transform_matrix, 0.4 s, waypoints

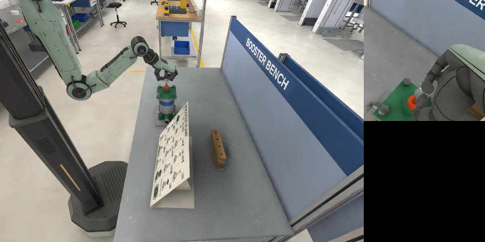R 524 -66 276, 9 15 -98, 94 -34 3, 11, tips 23 35 129, 23 76 130, 8 54 76, -14 51 68. Base. Camera 78 -860 808, 43 59 -68, 83 -55 4
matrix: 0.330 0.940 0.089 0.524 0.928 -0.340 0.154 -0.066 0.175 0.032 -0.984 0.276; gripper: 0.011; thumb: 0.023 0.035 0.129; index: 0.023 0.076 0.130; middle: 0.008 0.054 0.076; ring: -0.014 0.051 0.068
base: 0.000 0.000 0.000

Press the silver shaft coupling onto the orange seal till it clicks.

matrix: 0.332 0.939 0.088 0.524 0.927 -0.342 0.151 -0.067 0.172 0.032 -0.985 0.266; gripper: 0.000; thumb: 0.026 0.061 0.115; index: 0.029 0.051 0.116; middle: 0.008 0.053 0.077; ring: -0.013 0.051 0.068
